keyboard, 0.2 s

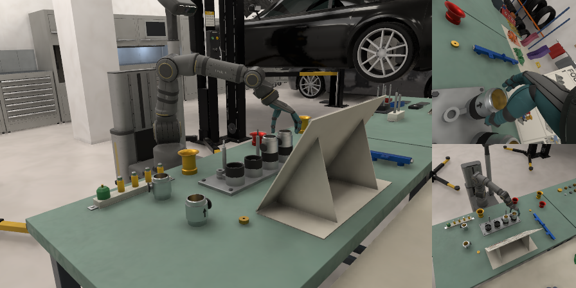R 232 293 1164, 0 100 -3, 100 0 -8, 68, tips 13 -1 105, 18 80 106, 3 80 106. Base. Camera 419, -1 28 96, 100 4 0

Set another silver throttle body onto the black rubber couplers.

> r8 x3 index -1 -2 0
